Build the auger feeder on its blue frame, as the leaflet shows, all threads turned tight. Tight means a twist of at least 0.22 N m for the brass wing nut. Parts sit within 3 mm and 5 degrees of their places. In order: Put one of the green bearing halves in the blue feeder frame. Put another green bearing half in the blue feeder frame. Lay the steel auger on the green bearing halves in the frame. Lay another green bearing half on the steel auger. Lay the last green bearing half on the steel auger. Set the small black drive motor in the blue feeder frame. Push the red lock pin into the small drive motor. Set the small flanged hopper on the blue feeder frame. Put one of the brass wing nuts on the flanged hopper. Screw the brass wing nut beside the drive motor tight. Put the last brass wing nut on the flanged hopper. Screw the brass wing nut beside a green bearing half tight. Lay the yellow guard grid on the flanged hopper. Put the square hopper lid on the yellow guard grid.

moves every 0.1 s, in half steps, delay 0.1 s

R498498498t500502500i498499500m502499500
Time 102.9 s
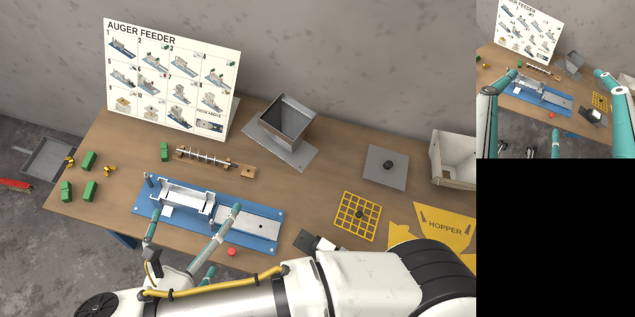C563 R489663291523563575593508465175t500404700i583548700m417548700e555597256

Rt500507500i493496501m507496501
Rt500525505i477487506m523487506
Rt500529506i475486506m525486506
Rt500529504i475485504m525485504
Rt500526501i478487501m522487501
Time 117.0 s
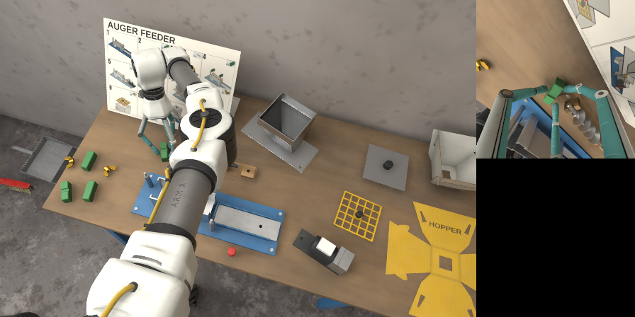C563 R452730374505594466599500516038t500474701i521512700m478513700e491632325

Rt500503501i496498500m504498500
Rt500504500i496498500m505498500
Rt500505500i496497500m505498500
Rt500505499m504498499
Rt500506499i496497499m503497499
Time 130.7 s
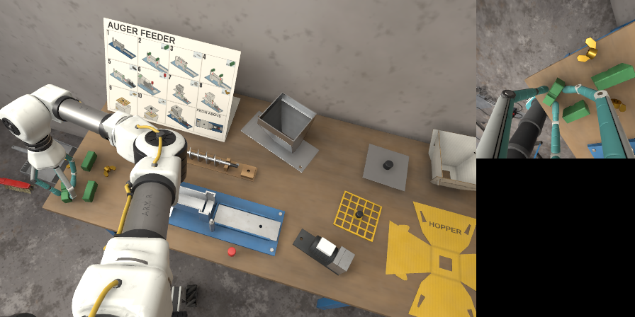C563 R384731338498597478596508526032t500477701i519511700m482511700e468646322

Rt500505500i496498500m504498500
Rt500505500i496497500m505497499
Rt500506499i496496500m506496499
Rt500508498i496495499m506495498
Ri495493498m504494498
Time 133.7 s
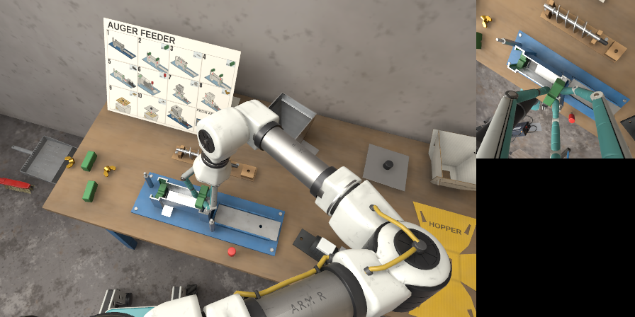C563 R488705325484598493595513473023t500480702i514509700m486508700e559616267

R502506498
hold
hold
hold
R496502497
R494508497500500498500
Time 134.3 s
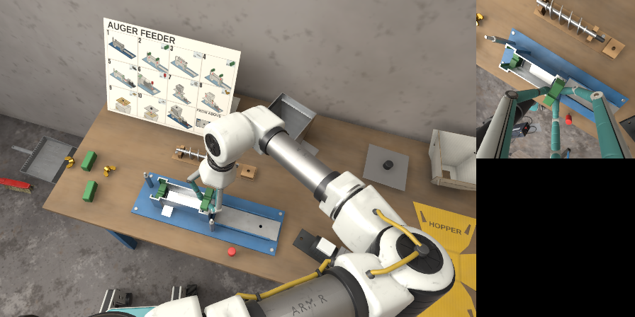C563 R490707324485599493595513472023t500480702i514509700m486508700e560616266

R494512499
R496512499
R497508495
R497504491498500500500
R497504493491500503500
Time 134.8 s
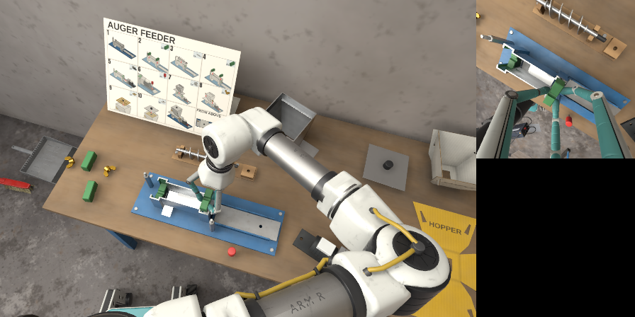C563 R489710324485599493595512472023t500480702i514509700m486508700e559617267

R498504500485500503500
R499508506485500505500
R499508506487500504500
R500506502491500503500
hold
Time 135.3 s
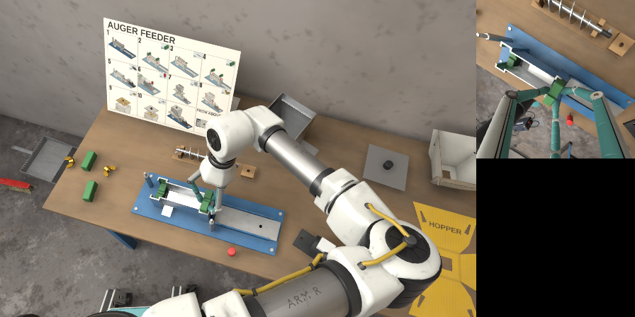C563 R489711324483597485595512471023t500480702i514509700m486508700e558619270

hold
hold
hold
R498518500
R498538500
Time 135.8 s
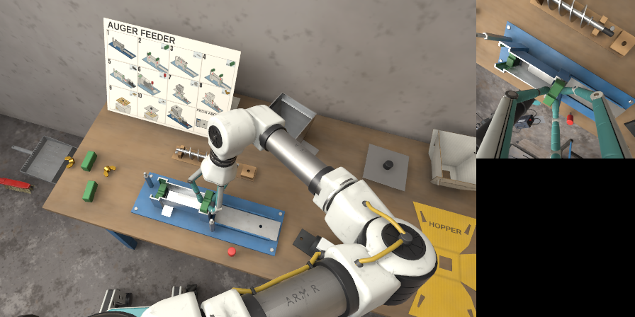C563 R489712324483597483595512471023t500480702i514509700m486508700e557620271

R498556498
R498562498t500507499i498494499
R496556497t500508498m501494499
R496542497t500508498
R496524497
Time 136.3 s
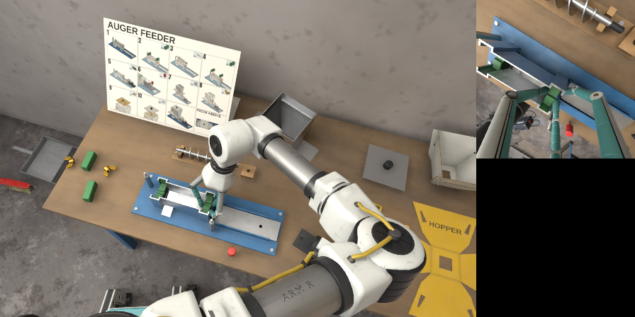C563 R489722324483597483595512471022t500480702i514509700m487508699e556624272

Ri499494499m500496500
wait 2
Rt500505499i499496499m500497500
Rt500502500i500498500m500499500
Rt500499500i501500500m499500500
Rt500499500i501501500m498500500
Rt500498500i502501500m497501500
Rt500498500i503501500m497501500
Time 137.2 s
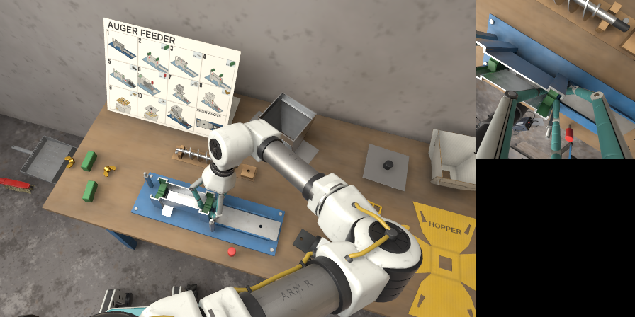C563 R489725324483597483595512471025t500478702i515510700m487510699e556625272

Rt500495499i506502500m493503500
Rt500497498i506502500m491503500
Rt500500498m491503500
Rt500502498i503500499m491501500
Rt500502499
Rm492500501
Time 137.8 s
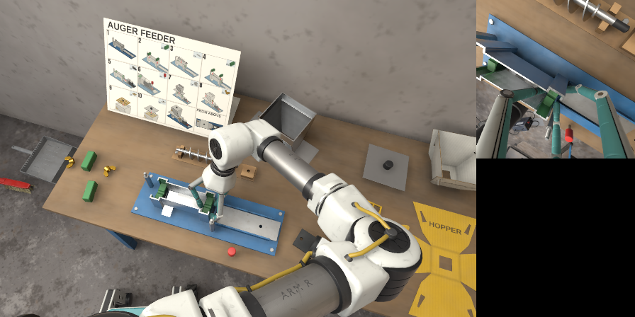C563 R489725325483597483595512471035t500475700i520513700m482513699e556625272

R497494495t500501500i502499500m492500502
R496480497i502498500m492499502
R496462497
R496436497i501498500m495497500
R496418497i500498500m496496500
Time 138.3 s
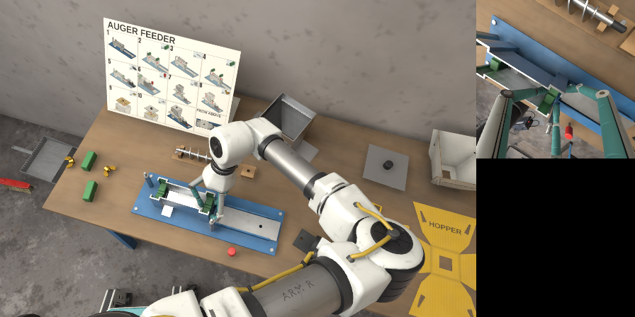C563 R490722324483597483595512471038t500477700i522513699m477515700e556624272

R494414497m497496500
R496424499i499498500m501498500
R496450499m504499499
R500472500i498499500m506500499
R498488498m505500500
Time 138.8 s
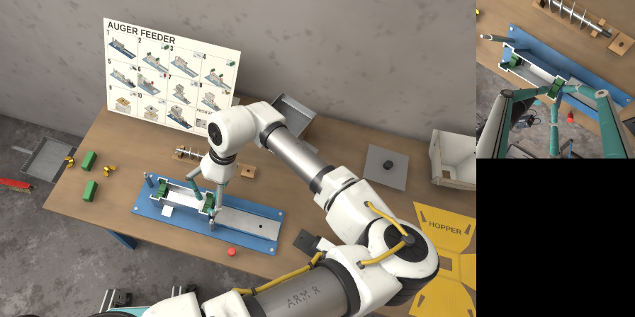C563 R489709325483597483595512471037t500477700i521511699m476511700e558620270

Ri499501500
hold
hold
R497484504504492501500t500494500i505503500m496503500
R496472511510480500500t500489500i510506500m491506500
R493472527520458500500t500485500i514508500m487508500
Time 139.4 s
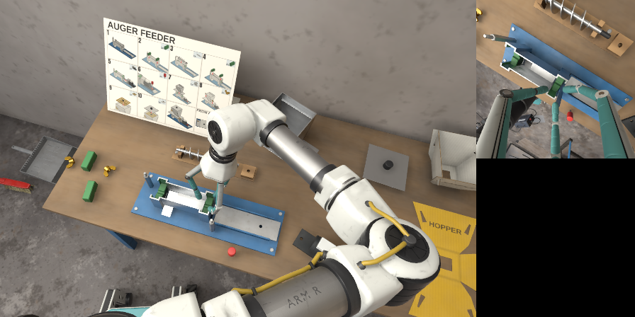C563 R489707325483597484595512473040t500473700i523513699m477513700e558619270

R491486541529436499500t500486500i513507500m486508500e496494513
R488500555535418498500e493498519
R487508563540408495500i504502500
R486514565540404491500
R486516567541400487500t500499500
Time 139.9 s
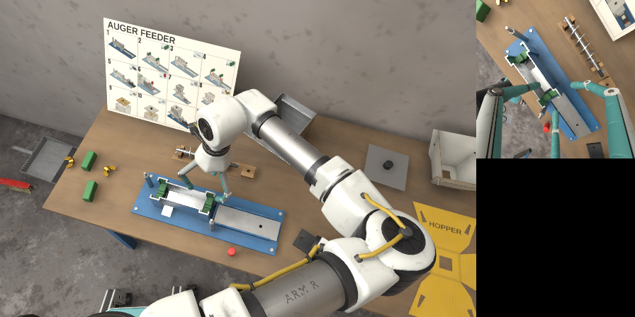C563 R488706335488599497597512521074t500457700i537521699m462522700e557619273

R484522566538400482500
R486524567536400478500
R484528566535400474500
R486528567534402471500
R487528563532406469500
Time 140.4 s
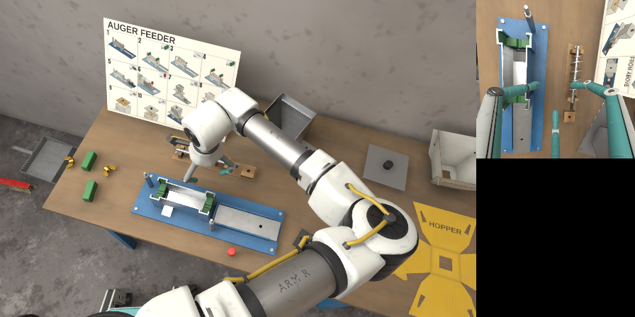C563 R486711350496598517561489578075t500456700i538522699m462522700e554621278

R487524559528414468500
R490520547524430470500e486504522
R492514535516448477500
R494508521511468484500
hold
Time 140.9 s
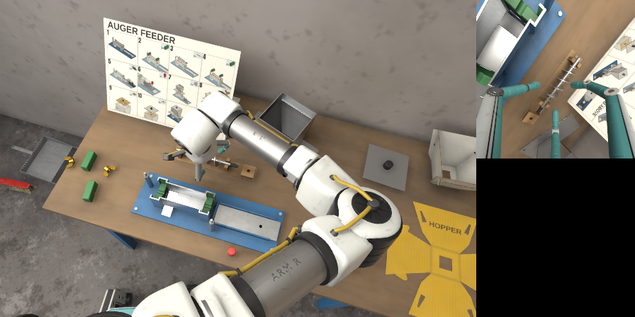C563 R485715361502594533512467594075t500456700i538522699m462522700e550623283

hold
hold
hold
R496514497500498500500
R496530499
R496546497
